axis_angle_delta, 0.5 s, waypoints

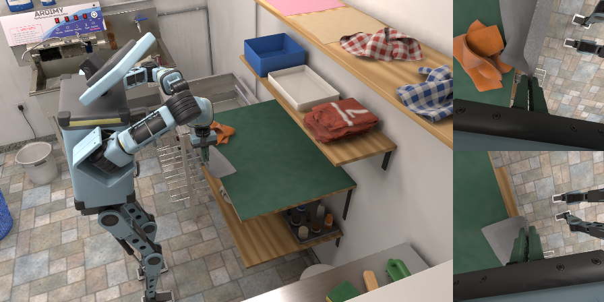R 389 -108 1013, -4 -17 -98, -100 -1 4, 4. L 383 177 1021, 11 0 -99, -99 0 -11, 4. Base. Camera 157 -1357 2092, 20 75 -64, 95 -30 -5

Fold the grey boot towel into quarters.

right position: 3.6 0.1 4.4; rotation: 0.02 -1.00 -0.01 1.9; gripper: 0.6
left position: 3.1 -0.1 4.0; rotation: -0.08 1.00 0.01 0.2; gripper: 0.0
base: 0.0 0.0 0.0
